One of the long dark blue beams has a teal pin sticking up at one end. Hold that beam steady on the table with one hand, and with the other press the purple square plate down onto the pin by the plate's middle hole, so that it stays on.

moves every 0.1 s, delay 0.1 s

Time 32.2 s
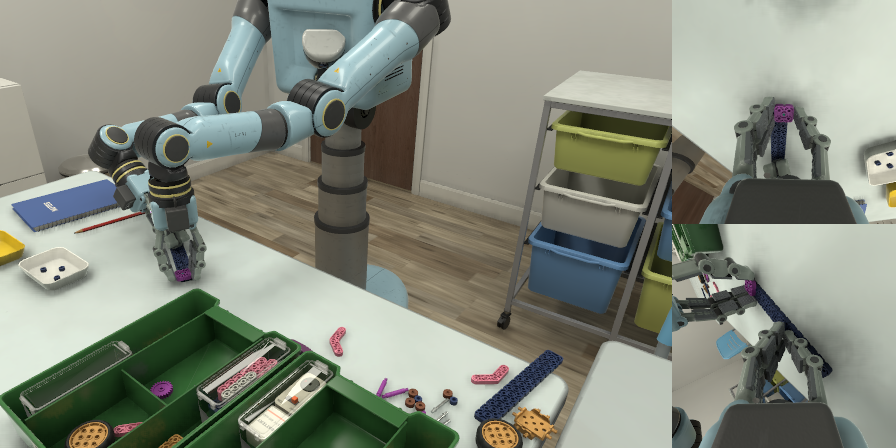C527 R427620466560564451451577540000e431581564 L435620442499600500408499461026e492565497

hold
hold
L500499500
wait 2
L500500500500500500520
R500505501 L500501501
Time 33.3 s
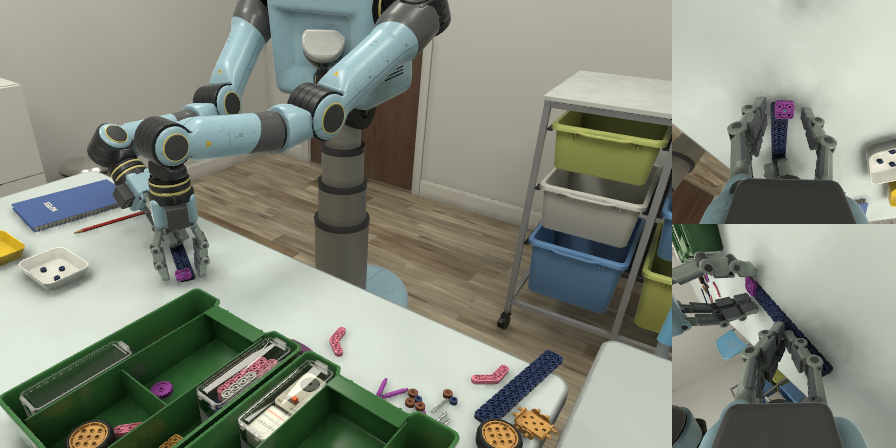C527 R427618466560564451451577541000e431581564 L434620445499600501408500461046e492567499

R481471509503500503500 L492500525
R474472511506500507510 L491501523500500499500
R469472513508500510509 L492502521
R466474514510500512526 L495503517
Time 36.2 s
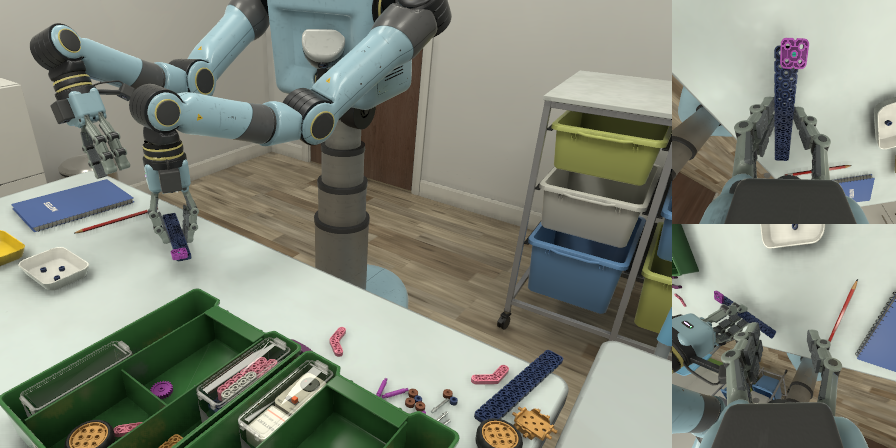C527 R396589480533591473430543557060e418565559 L429612459500600500408500462025e488572510

L517486477497514501500
L521484473497516501500
L522482470497518501500
L524482469497519501500
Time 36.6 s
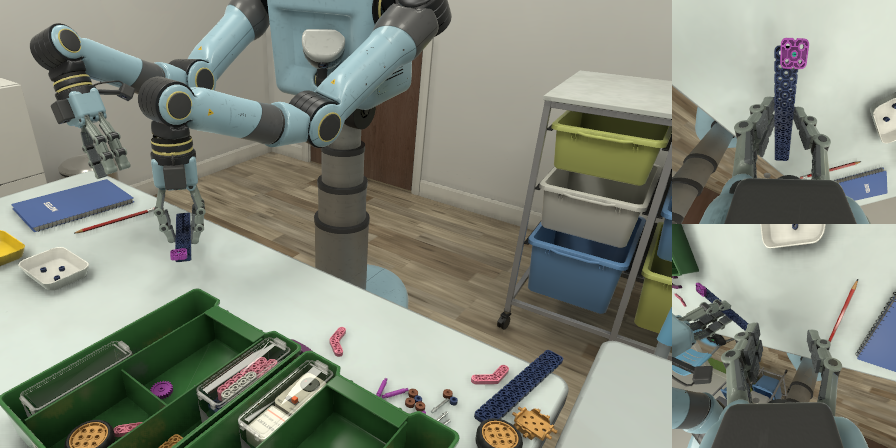C527 R396589480533590473430543557060e418565559 L435607450498600497402498480025e491572505

L526483469496519500500
L528485470496519500500
L530488471497519500500
L533491473497519499500
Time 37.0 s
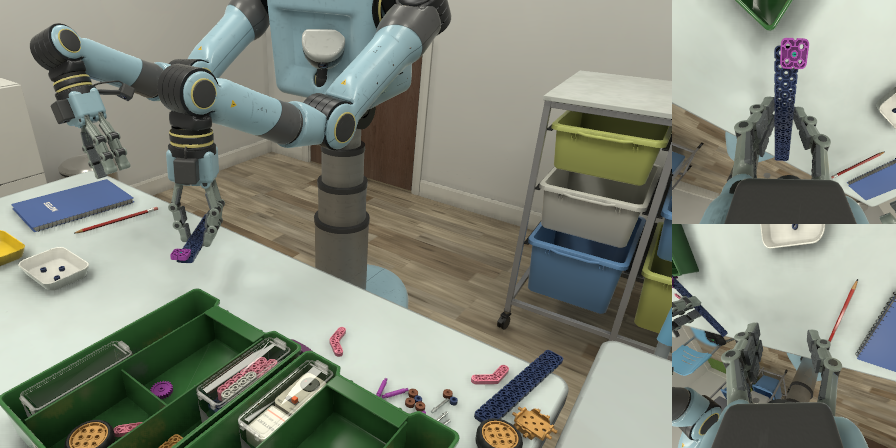C527 R396589480533590473430543557059e418565559 L446600437495600493400496508025e498571496

L536495475497519499500
L537497477497519499500
L538499478498519498500
L538499478499519497500
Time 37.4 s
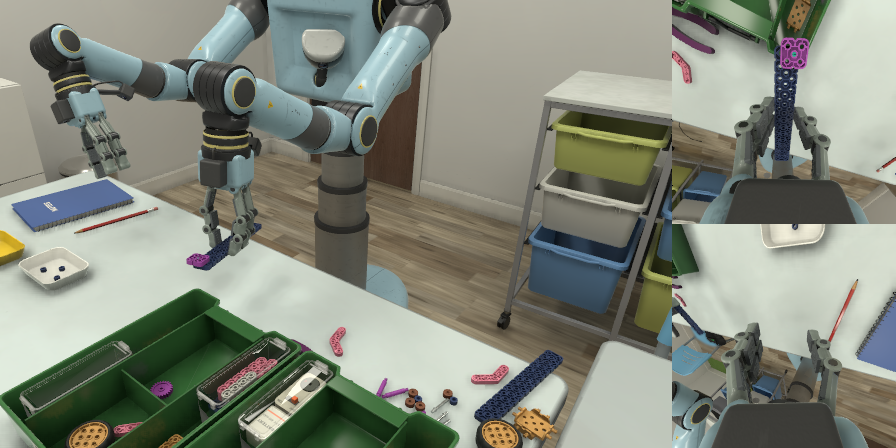C527 R396589480533590473430543557059e418565559 L460597425493599490407497536025e508572489

R500499501 L538500478499519497500
L538499479499519498500
L539500479500519498500
L539499479501519497500
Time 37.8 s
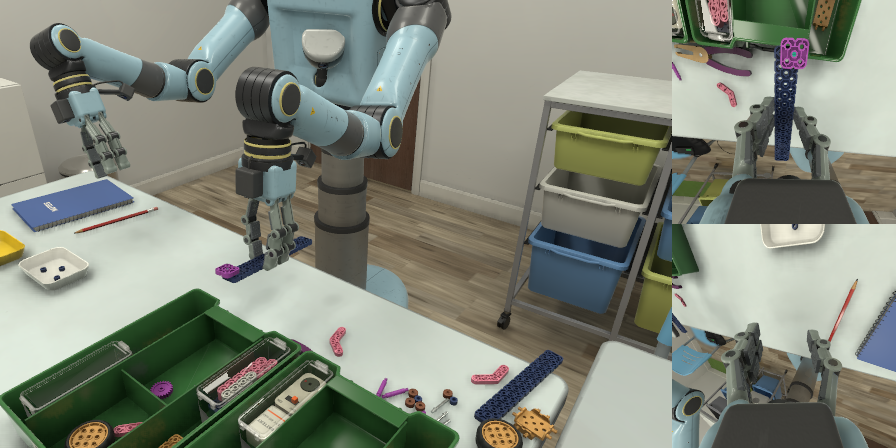C527 R396589480533590473430543557059e418565559 L476597416494599490421501561025e519572483

L539499479501519497500
L539499481501519497500
L540499483501519498500
L540499485501519498500
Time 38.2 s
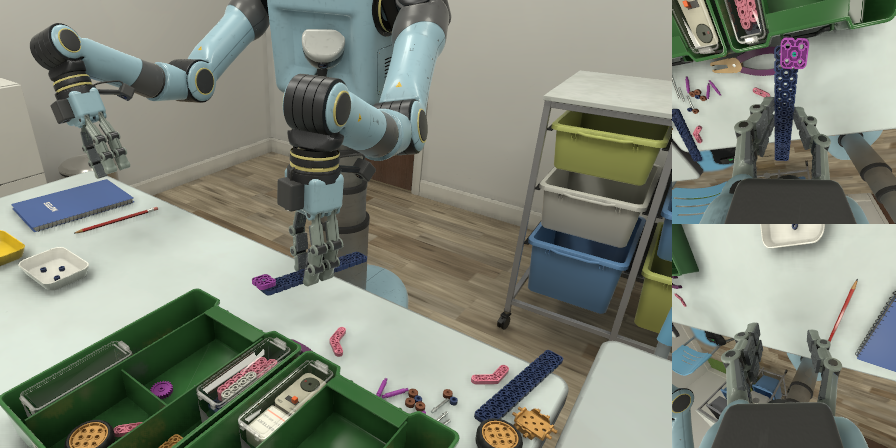C527 R396589480533590473430543557060e418566559 L492597406495600494441502581025e529567477

L542499488502519497500
L542499491503519497500
L542499493503519497500
L542499494502518498500
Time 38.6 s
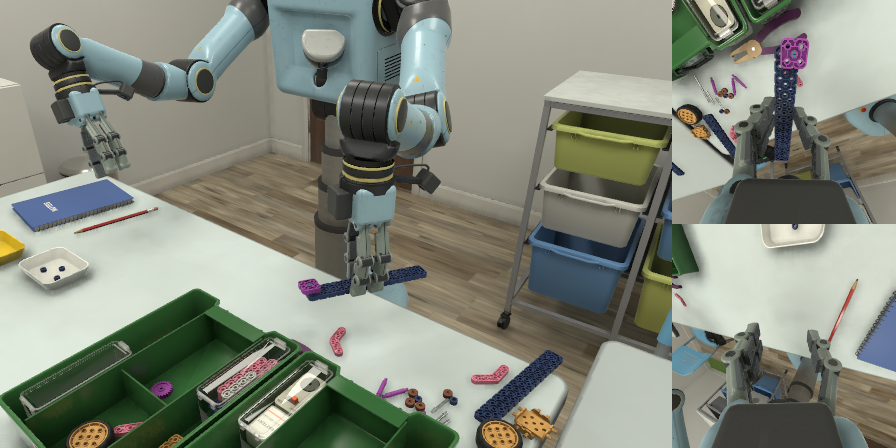C527 R396589480533590473430543557060e418566559 L509597400497600498466501594025e539563473

L541499495501512499500
L539499495501505499500
L534500495
L526501495
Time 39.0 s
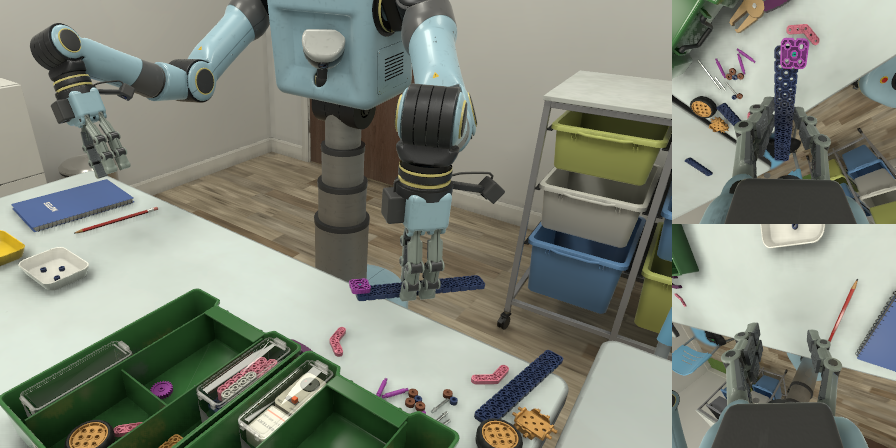C527 R396589480533590473430543557060e418565559 L527597397499600501484499599025e548561471

L514501497
hold
hold
hold
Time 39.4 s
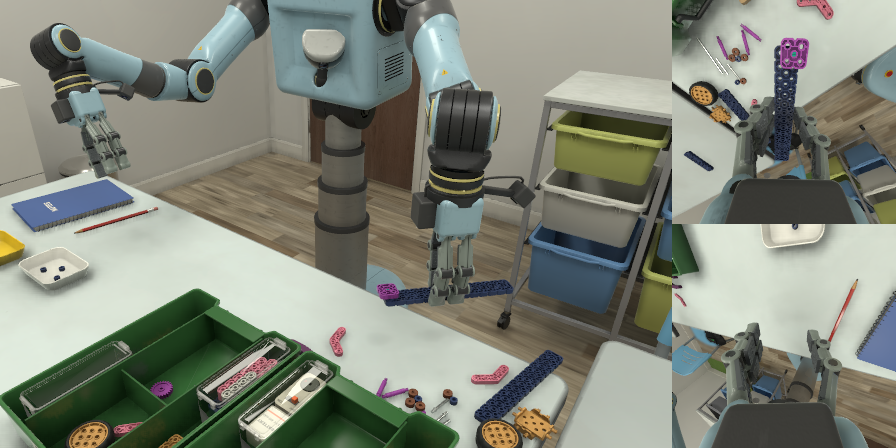C527 R396589480533591473430543557060e418565559 L534598396499600501484499599025e552560470

hold
hold
L500499501
L501498501
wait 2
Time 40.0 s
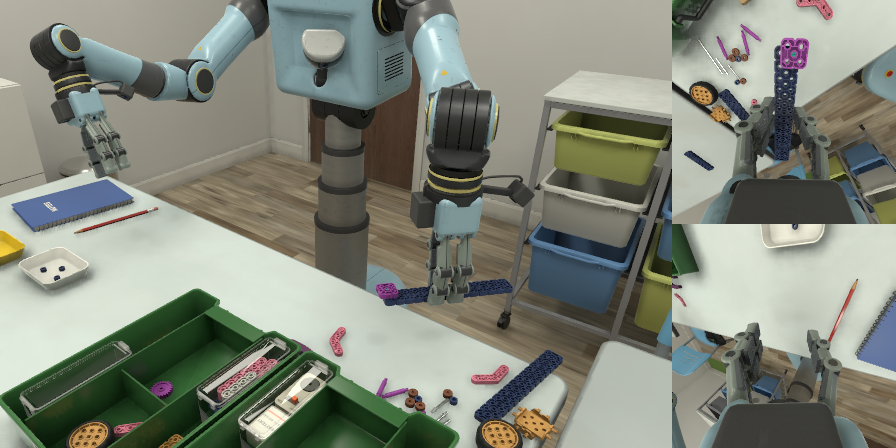C527 R396589480533591473430543557059e418565559 L534598396499600501483499599025e552560471

L500500501
hold
R500502500 L500502501
R500510500501500500500e500509499 L500509500e501510499
